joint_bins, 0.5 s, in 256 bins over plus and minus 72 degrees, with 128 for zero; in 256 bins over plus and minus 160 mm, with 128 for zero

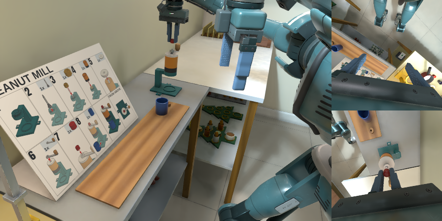R joints 88 76 -66 70 -99 111 -75, 415 -585 242, -1 -1 -100, 92 -40 -1, 18. L joints 122 16 -84 103 -56 96 -89, 318 -3 340, 0 0 -100, -1 100 0, 110. Torso joints 347. Base. Camera 460 464 523, -3 -86 -52, -100 0 5

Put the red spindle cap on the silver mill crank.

125 129 127 130 130 124 129 0 128 128 128 128 128 128 128 255 128 128 128 128
